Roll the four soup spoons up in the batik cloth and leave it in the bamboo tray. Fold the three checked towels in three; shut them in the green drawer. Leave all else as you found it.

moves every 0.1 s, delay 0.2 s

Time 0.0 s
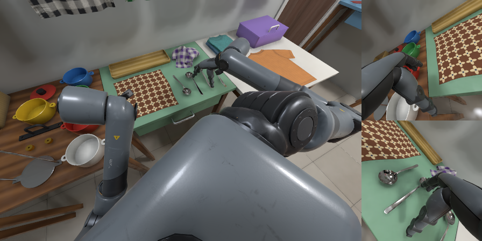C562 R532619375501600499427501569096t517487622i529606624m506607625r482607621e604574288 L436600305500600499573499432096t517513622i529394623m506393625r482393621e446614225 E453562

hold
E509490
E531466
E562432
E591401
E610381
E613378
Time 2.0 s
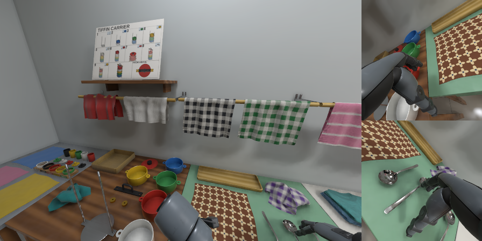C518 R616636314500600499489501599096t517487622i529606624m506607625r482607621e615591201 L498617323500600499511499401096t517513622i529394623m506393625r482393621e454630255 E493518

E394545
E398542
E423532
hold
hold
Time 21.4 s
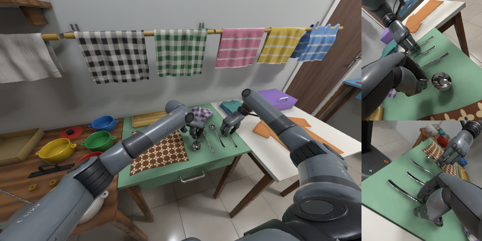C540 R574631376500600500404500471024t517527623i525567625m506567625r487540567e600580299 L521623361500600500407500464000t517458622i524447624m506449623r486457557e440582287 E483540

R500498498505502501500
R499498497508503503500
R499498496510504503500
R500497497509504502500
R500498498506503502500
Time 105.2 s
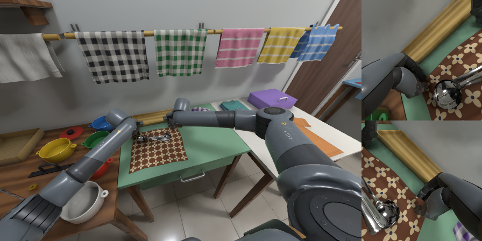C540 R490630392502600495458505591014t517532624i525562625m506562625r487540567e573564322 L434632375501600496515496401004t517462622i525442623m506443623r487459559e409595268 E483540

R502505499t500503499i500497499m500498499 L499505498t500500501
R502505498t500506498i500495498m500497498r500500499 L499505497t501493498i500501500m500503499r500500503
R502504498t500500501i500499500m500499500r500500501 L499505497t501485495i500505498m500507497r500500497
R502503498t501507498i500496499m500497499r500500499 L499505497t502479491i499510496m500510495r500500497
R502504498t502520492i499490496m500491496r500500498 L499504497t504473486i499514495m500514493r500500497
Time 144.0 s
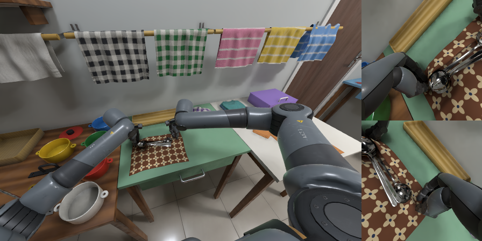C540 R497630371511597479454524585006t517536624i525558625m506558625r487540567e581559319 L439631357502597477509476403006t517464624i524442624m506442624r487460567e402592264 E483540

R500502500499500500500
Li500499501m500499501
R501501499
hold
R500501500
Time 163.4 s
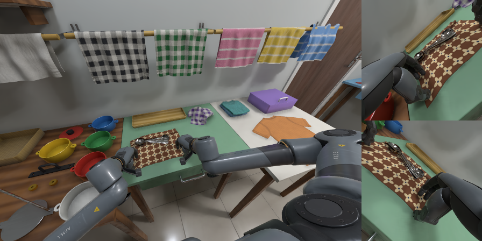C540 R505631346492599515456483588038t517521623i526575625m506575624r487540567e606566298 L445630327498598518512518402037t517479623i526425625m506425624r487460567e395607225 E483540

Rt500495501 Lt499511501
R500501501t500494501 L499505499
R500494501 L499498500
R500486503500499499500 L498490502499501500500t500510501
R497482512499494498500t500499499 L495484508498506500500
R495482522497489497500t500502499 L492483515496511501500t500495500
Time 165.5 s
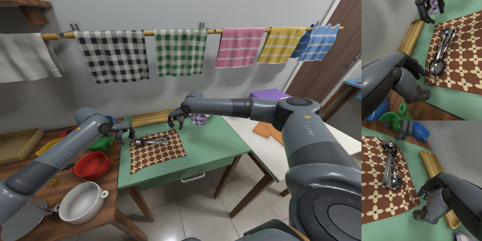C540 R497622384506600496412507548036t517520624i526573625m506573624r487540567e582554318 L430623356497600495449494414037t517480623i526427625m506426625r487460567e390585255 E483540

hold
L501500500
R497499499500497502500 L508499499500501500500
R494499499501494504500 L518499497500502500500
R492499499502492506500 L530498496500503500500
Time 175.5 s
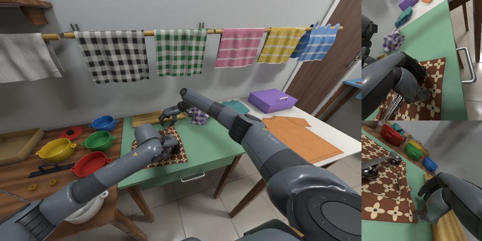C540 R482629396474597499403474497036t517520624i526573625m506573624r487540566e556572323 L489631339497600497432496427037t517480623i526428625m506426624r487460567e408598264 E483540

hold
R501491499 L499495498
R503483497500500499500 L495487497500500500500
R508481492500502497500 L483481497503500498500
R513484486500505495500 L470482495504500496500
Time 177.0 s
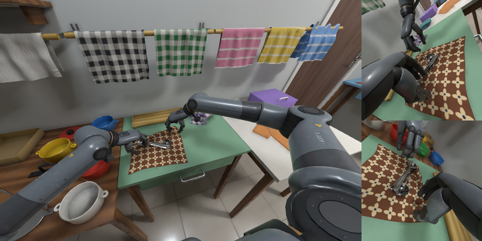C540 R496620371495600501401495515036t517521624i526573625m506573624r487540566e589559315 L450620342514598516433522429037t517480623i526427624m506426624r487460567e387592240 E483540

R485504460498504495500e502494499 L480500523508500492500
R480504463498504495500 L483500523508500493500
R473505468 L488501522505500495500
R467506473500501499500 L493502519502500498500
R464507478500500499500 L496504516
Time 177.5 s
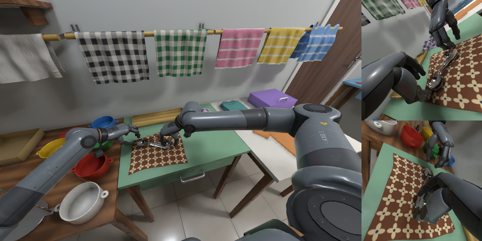C540 R488622350504600499403504523036t517521624i526573625m506573624r487540566e592556313 L439620355527592529437540433037t517480623i526427624m506426624r487460567e388593240 E483540

R463506481 L498506512
R465505484 L498507509
R468504486500500501500 L499506507
R476504490e479506507 L500504504
R484503494 L501503502
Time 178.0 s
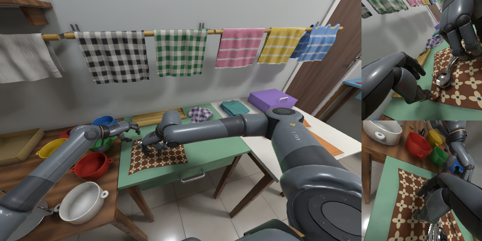C540 R469626339506600499403506523036t517521624i526573625m506573624r487540566e579564319 L437622362528591530438541434037t517480623i526427624m506426624r487460567e391594246 E483540

R492501498
R498500499 L500500500
hold
hold
R499500500 L501501500500499500500
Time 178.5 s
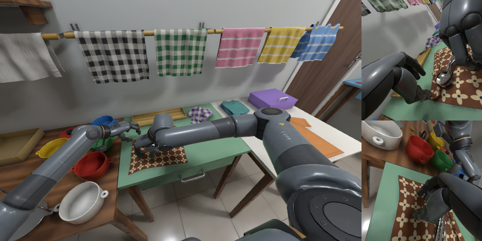C540 R462626337505600499403505523036t517521624i526573625m506573624r487540566e572565321 L437623363528591530438541434037t517480623i526427624m506426624r487460567e391594247 E483540

R497501499 L503502500
R495501498 L505503500500498500500
R495502498 L506504501500497500500
R496503499 L506505501500496500500
R497504499 L505506500500496500500
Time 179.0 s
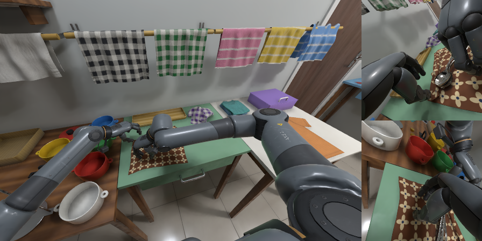C540 R461627337505600499403505523036t517521624i526573625m506573624r487540566e571566322 L439624363527591531439541432037t517480623i526427624m506426624r487460567e392595247 E483540

R498504500 L503507500
R499504500 L502507501
R500503500 L502505501
L501503500
R501501500
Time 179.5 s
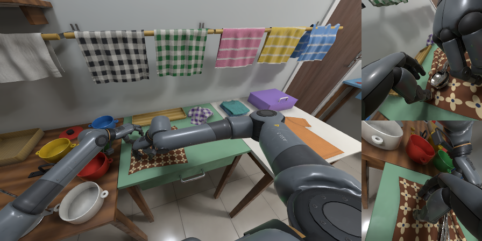C540 R460629336505600499403505523036t517521624i526573625m506573624r487540566e569567322 L441628363526591532442541429037t517480623i526427624m506426624r487460567e393597246 E483540

L500501500
hold
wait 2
R500501500 Lt500499500
R500503500
R500504499
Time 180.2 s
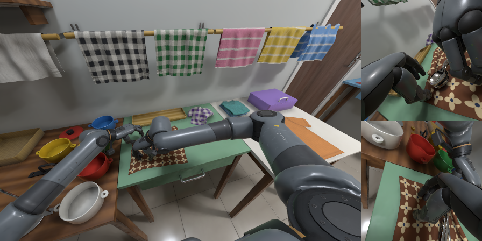C540 R460629336505600499403505523036t517521624i526573625m506573624r487540566e569567322 L441628363526591532442541429037t517480623i526427624m506426624r487460567e393597246 E483540

R500504499
R500504500
R500504500
R500504500i500501500 Lt500501500
Rm500501500 L500500500
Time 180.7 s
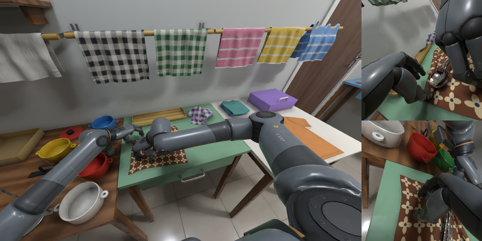C540 R460631336505600499403505523036t517521624i526573625m506573624r487540566e569568322 L441628363526591532442541429036t517479623i526427624m506426624r487460567e393597246 E483540

hold
Rm500502501
hold
Ri500502501
R501504500m500502501 Lt501500500
L500501501
Ri500503500m500502501
R500505500 L500502501
Lt499500500
Rm500503501
hold
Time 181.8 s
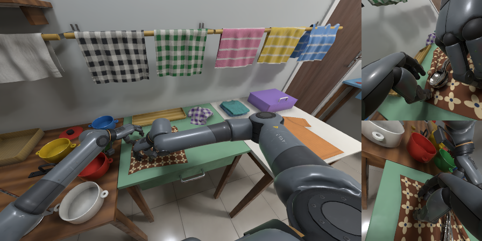C540 R460631337504600499403504523035t517521624i526573624m506572624r487540566e569569322 L441628364526591532442541430036t517479623i526427624m506426624r487460567e393597247 E483540

L500502502
L499502504
Ri500503501 L498501506
L497501507t500502501
Rm500504502 L496501508
L495501510
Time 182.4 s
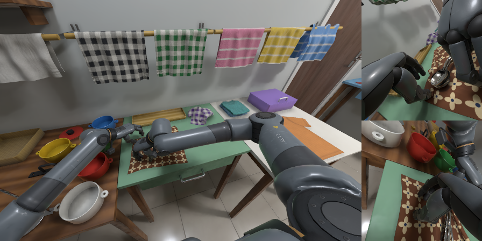C540 R459631337504600499403504523036t517521624i526573625m506573624r487540566e569569322 L440629365526591532442541429036t517479623i526427624m506426624r487460567e394597248 E483540

Rm500503501 L495501511
L495501512t499502500
L494501513t499502500
Ri500502500 L493501514
L494500513
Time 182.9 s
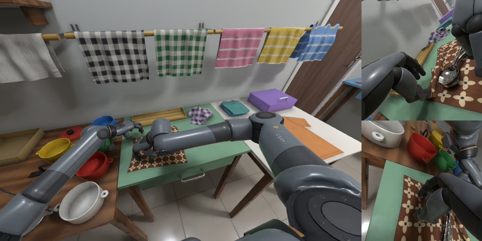C540 R459631337504600500403504523036t517521624i526574625m506573625r487540566e569569322 L438628370526591532442541429036t517479624i526427624m506426624r487460567e395596252 E483540

R501504500 L494500513
L494500513
Ri500501500 L495499513t500499499
R500505500 L496500511
L496501509t500499500
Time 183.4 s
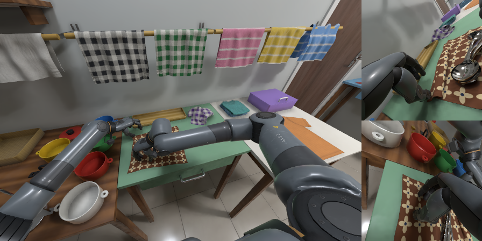C540 R460631336504600499403504523037t517521624i526574625m506574625r487540566e570569322 L435628377526591532442541430038t517481624i526427624m506426624r487460567e398594258 E483540

R501504500 L497501507
L498501506
L499501504
Ri500500501
hold
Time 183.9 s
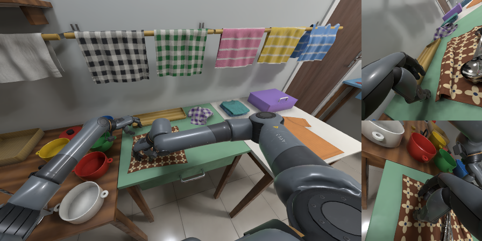C540 R460631337504600499403504523037t517521624i526574624m506573624r487540566e569569322 L433629381526591532442541430037t517480624i526427624m506426624r487460567e401592262 E483540

hold
L500499500
Rm500502501 L500496499
L502494497
L504493495
Ri500500499m500501501 L505496493
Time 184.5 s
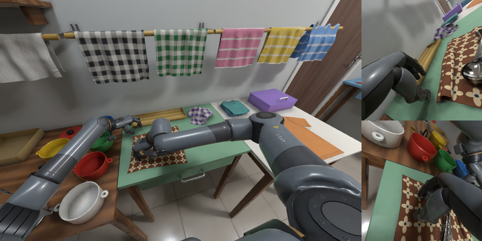C540 R460631337504600499403504523036t517521624i526573625m506574625r487540566e569569322 L434627381526591532442541429037t517480624i526427624m506426624r487460567e400592262 E483540

L506499491
L506502491
L504503492
L502506495
L501509498500500500500
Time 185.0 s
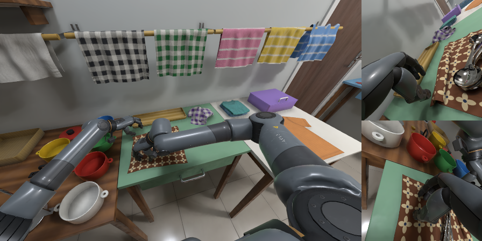C540 R460631337504600499403504523036t517521624i526573624m506574625r487540566e569569322 L437626376526591532442541429037t517480624i526427624m506426624r487460567e398593259 E483540

L501508500
L501505500
L500503500
hold
R501505500
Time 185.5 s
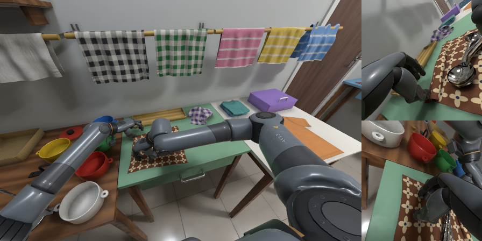C540 R460631337504600500403504523036t517521624i526573624m506574625r487540566e569569322 L437629375526591532442541430036t517479624i526427624m506426624r487460567e398595257 E483540

L500502501
Lt500502500
hold
Rm500501500
L500503501t501502500
Lt501503500
Rm500500501
Ri500500501
hold
hold
R501505500 Lt500503501
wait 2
L499503502
L498503504t500504500
L497503505
L496503507
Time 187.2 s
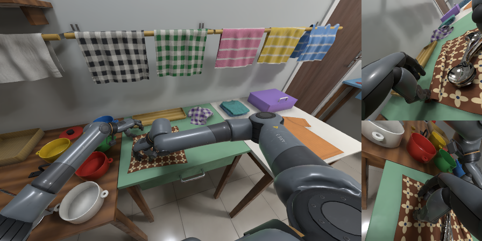C540 R460631337504600499403504523036t517521624i526573625m506573625r487540566e569569322 L437629376526591532442541430036t517479624i526427624m506426624r487460567e398595258 E483540

L495503508
Ri500501500 L495503508t499503501
L495503509
L494502509
L495503508t498503500
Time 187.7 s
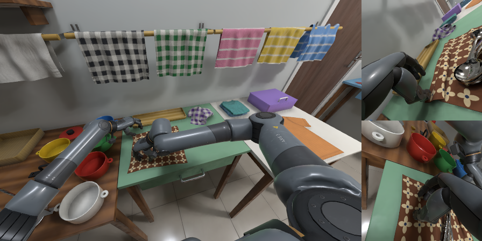C540 R459631337504600499403504523036t517521624i526573625m506573625r487540566e569569322 L435629379526591532442541429037t518480623i526427624m506426624r487460567e400594261 E483540

L496503506
Ri500501500 L497503504
L498502503
hold
hold
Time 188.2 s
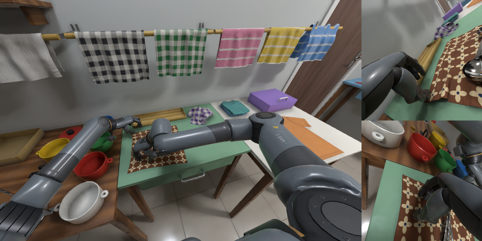C540 R459631337504600499403504523036t517521624i526573625m506573625r487540566e569569322 L433629382526591532442541429037t517480624i526427624m506426624r487460567e401592264 E483540

Ri500501500
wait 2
R501505498
R502505497
R502505495
R502505493
R502505492
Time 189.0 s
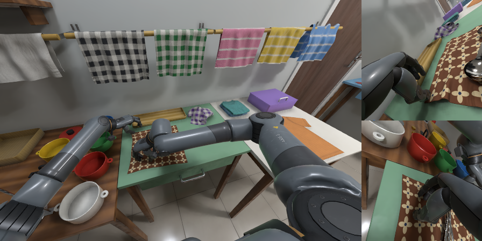C540 R460631336504600500403504523036t517521624i526573624m506573624r487540566e570569322 L433629383526591532442541430037t516480624i526427624m506426624r487460567e402592264 E483540

R503504492 Lt500502500
R503505492 Lt500502501
R502505494
hold
Ri500499500 Lt500502500
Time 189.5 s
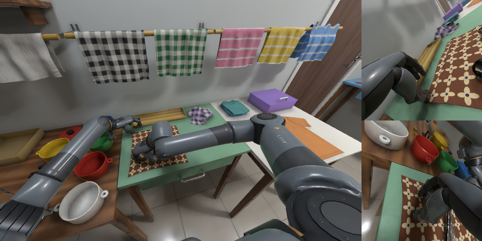C540 R460632332504600500403504523036t517521624i526573624m506573624r487540566e571570321 L433629382526591532442541429037t517480624i526427624m506426624r487460567e402592264 E483540

hold
hold
R503496499 L499494499
R506487500m500501501 L500485497499500500500t500501500
R514478502499495500500i500501500 L502477489496501504500
R525475502500490501500 L505475480492502507500t500499500
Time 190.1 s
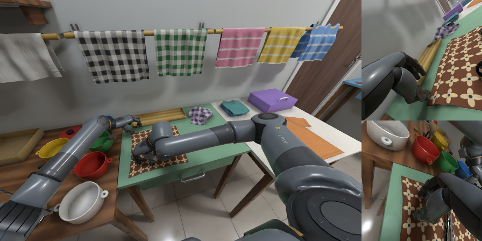C540 R461630331505600499403505523036t517521624i526573624m506574625r487540566e571569321 L433627382526591532442541429038t517481624i526427624m506426624r487460567e401592263 E483540

R534480503501490501500m500499499 L506480474491502508500t500499500
R538489503500491500500 L506488472492501507500
R530495503499493500500 L504495478494501505500
R519498502500496500500 L502499486496501503500
R509500501 L500501494
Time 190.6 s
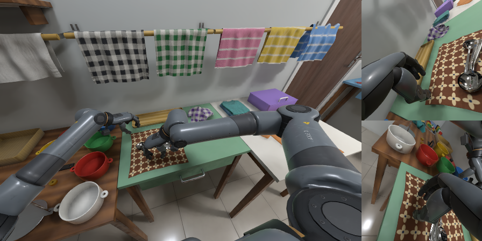C540 R476621333503600500400503508036t517521624i526574624m506573624r487540566e584559317 L435617370515597519437524426037t517480624i526427624m506426624r487460567e394587259 E483540

hold
L500500500
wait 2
Lt500503500i500495501m500504498
Lt500513501i501485502m500518487
Lt500524500i502478501m500526471
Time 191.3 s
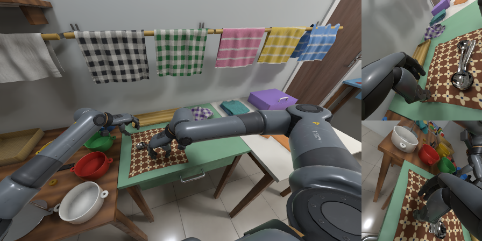C540 R480620333503600500400503506036t517521624i526574624m506573624r487540566e589557315 L435617367514598517436522426038t517480624i526426625m506427624r487460567e392586257 E483540

Lt500527498i502475498m500521463
Lt500520497m500511470
hold
Lm500502493
Lm500500495
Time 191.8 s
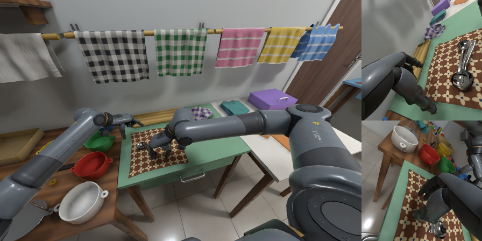C540 R480620333503600500400503506036t517521624i526574624m506573624r487540566e589557315 L435617367514598517436522426069t517511622i529396624m506456581r487460567e392586257 E483540

hold
Rt500496500i500504501m500496498
Rt500486501i502515502m500484488
Rt500475500i502521501m500473469
Rt500474498i502525498m500478460
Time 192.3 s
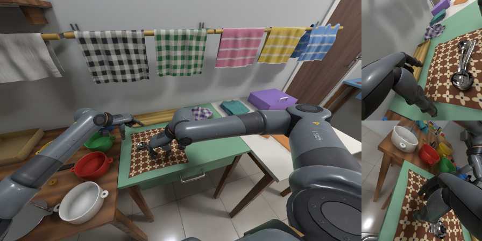C540 R480620333503600500400503506038t517518624i526577625m506570623r487540566e589557315 L435617367514598517436522426071t516513622i529395624m506456575r487460567e392586257 E483540

Rt500480497m500490467
Rm500497486
Ri500502499m500499494
Rm500500497
R501500500t500501500i500499500 L500500499t500499500
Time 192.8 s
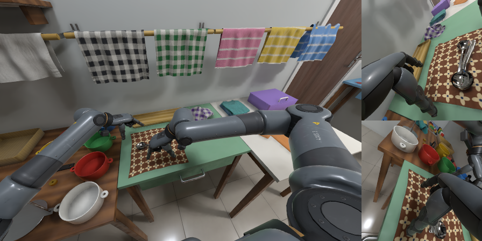C540 R480620333503600500400503506070t517487622i529605624m506543578r487540566e589557315 L435617367514598517436522426071t516513622i529395624m506456575r487460567e392586257 E483540

R503500500500499500500t500502501 L501500494499501500500t501495501i500504501m500500499r500500499
R506500499500498501500t500503501i500501500 L503500488498501501500t501497501i500502501m500500499r500501500
R510499497500497501500t500505502i500501500 L505500482498501502500t500492502i500504501r500501500
R513499497500495501500t500510502i500495501m500500499r500500499 L507500477497502503500t500484504i499512503m500500498r500500498
R514500497500495501500t500505501i500496500m500500499r500500501 L507500474497502503500t500496501i500505500m500500501r500499500
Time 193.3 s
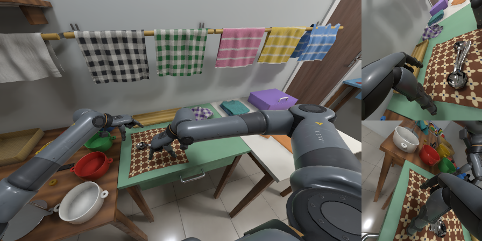C540 R482620333503600500400503504066t517489623i528600625m506544575r487540566e590557314 L436618364513598515435520427066t517510623i529398625m506456574r487460567e392586256 E483540

R514501497499495501500t500509502i499493502m500500499r500500499 L507501474497502503500t500495501i500507501m500500499r500499499
R513500498499495501500t500497500i500503499m500500501r500500501e509491494 L507500475496502503500t500508498i501495498m500500501r500500501
R512500499500495501500t500502499i500498499m500500501 L508501475496502503500t500501499i500500499m500500501
R512500499500495500500t500505499i500495499 L507501475496502503500t500500499e492495488
R513500499500495500500t500507499i499492499 L507501474497502503500t500495499i500505499e492494488
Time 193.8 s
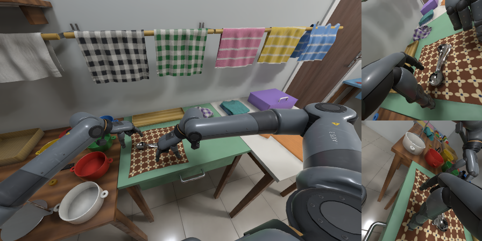C540 R489620332500600500400500494057t517497625i528595626m506544575r487540566e596554310 L440617350507599509431511428057t517503624i528405626m506456574r487460566e387586249 E483540

R512500499500495500500t500506500i500496500 L507501474497505502500t500491500i500504500
R511501500500495500500t500508500i499491500m500500498r500500498 L507502475497508502500t500490500i500506500
R511502501500495500500t500500499i500499500m500500499r500500499 L507503475498510502500t500495500i500506500
R511503501500495500500t500504499i500496499m500500501 L508504475499512501500t499496500i499507500
R510503500500495500500i500497500m500500501r500500501 L507505475499512501500t500493500
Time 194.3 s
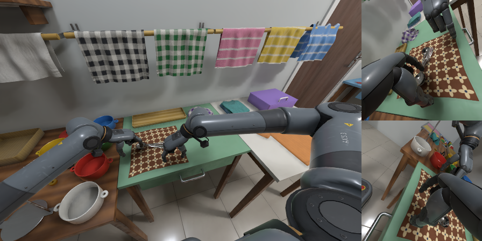C540 R496620331500600500401500485040t517507624i527584626m506544574r487540566e599551307 L444618336503600504424505435043t517493624i527412625m506456575r487460566e383584242 E483540

R509504500500495500500t500506500i500494500 L507506475498512502500t500495500i500507500
R509505501500495500500t500510500i500495500 L507507476498513502500t500492500
R509505501500495500500t500510501i500495500 L507508477499513501500t500492500i500505500
R508506500499496500500i500495500 L506510480499513500500i500505500
R506507500499497500500t500501500i500495500 L505511484499513500500t500499500i500505500
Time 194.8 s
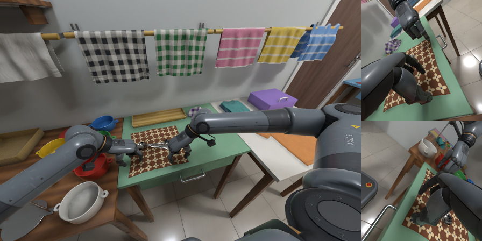C540 R501623331500600500403500475029t517515623i526578625m506544575r487540567e601551305 L448622322501600501411501454030t517485624i526421625m506456575r487460566e381583237 E483540

R503506501t500502500i500495500 L504510489499510500500t500497500i500505500
R502504501500499500500t500507499i499492499m500500499r500500499 L502507493500506500500t500494499i499506499m500500499r500500499
Rt501516497i499485497m500500497r500500497 L501503496500503500500t501484497i499514497m500500497r500500497
Rt500502500i500498500m500500501r500500501 Lt500498500i500502500m500501500r500500501
Rt500495501i501506501m500500501r500500501 Lt499505500i500496501m500500501
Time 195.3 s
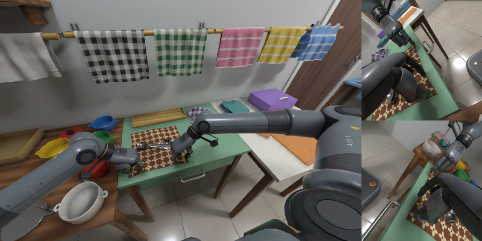C540 R503625331499600499404499471016t517523623i525568625m506544574r487540566e602552304 L450626315501600501405501470017t517477623i526430624m506456574r487460566e381584235 E483540

Rt499492501 Lt499508501r500500502
hold
Ri500501500
hold
hold
R499501502500501500500 L500501502
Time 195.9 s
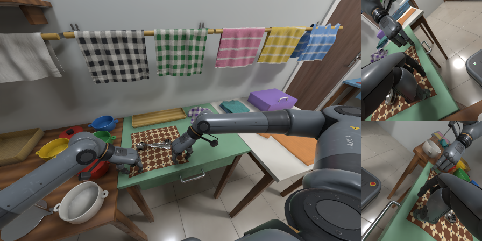C540 R503625332499600499404499471019t517522623i526571625m506544575r487540566e602552304 L450626315501600501404501471019t516478624i526429625m506456575r487460567e381584235 E483540

R499502504500502500500 L501502504500499500500
R499504506500503500500 L502503505500497500500
R499506507500503500500 L502505506500496500500
R499508506500504500500 L502508505500496500500
R499509503 L501509502500497500500
R499508501500502500500 L500508501
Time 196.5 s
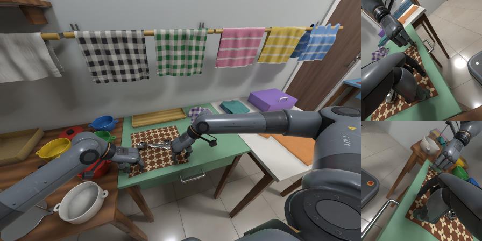C540 R503627334500600499403499475019t517522623i526571625m506544575r487540566e601553305 L450628317501600501406501467019t516478624i526429625m506456575r487460567e382585236 E483540

R500505500 L500505500
hold
hold
hold
R500501500 L500501500
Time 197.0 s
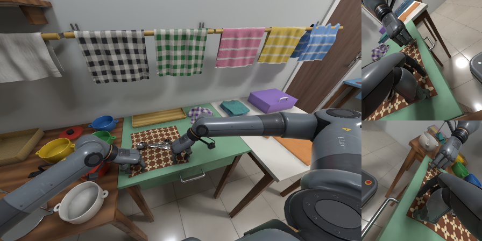C540 R503631335500600499402500478019t517522623i526571625m506544575r487540566e601555306 L451631318501600501406501465019t516478624i526429625m506456575r487460567e382586236 E483540

R500502500 L500502500
R500503500 L500503500
R500503500 L500504500
R500504500 Lt501500500
Li500499501
hold
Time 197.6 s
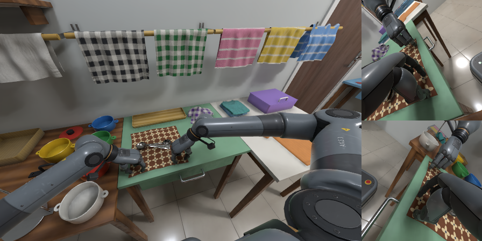C540 R503631335500600500402500478020t516521623i526571625m506544575r487540566e601555306 L451631319501600501406501465020t516479624i526430625m506456575r487460567e382586236 E483540

R500503500 Lt501499500
Li500498500
Rt501501501
Li500497500
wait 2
Rt501504499i500498500 L500503500t500497500i500502500
R499503500t501508498i500494499m500500499r500500499 L501503500t500489498i499510498m500500498r500500498
R497503500t500504500i500496500m500500501r500500501 L502503501t501478495i498520494m500500497r500500497
R497503499t500509498i499493498m500500499r500500499 L502503501t503470489i498528488m500500497r500500497
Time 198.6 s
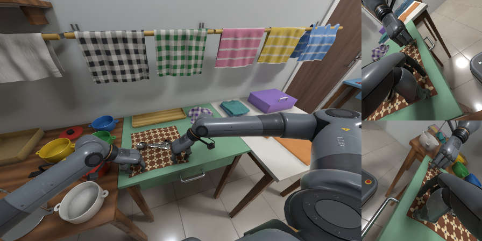C540 R503631335500600500402500478019t517522624i526571625m506544575r487540566e601555306 L451631319501600501406501465019t517478623i526430625m506456575r487460567e382586236 E483540

R497502499t502520495i499482494m500500497r500500497 L502502501t503474490i498524489m500500497r500500497
R497503499t503531488i498473488 L502502501t502487495i499512495m500500497r500500497
R497502499t504528487i498475487m500500497r500500497 L503501501t503490497i499509497m500500497r500500497
R498501499t503518492i499484492m500500497r500500497 L503502501t503492498i499508498m500500497r500500497
R498500499t500489505i501509505m500500504r500500504 L502503500m500500497r500500497
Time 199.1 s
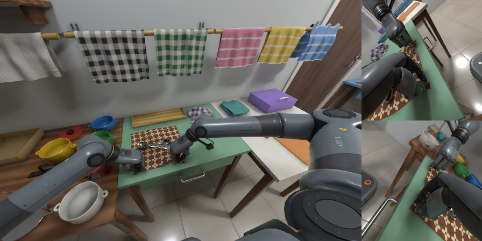C540 R501632335500600499402500478000t518542619i524552620m506544572r487540564e600556306 L452632319500600501406501465000t516456618i524450619m506456570r487460562e383587237 E483540

R498500499t501494503i500506503m500500504r500500504 L502503500t503493498i499506498m500500497
R497500500t501492504i501509504m500500504r500500504 L502504501t503491498i499507498m500500497r500499498
R498502500t500497502i500504502 L502504501t503492498i499506498
R498503500t501510497i499491497m500500499r500500499 L502504501t504484494i499513494m500499499r500499499
R498504499t503523490i498477489m500500497r500500497 L502504501m500499499r500499499
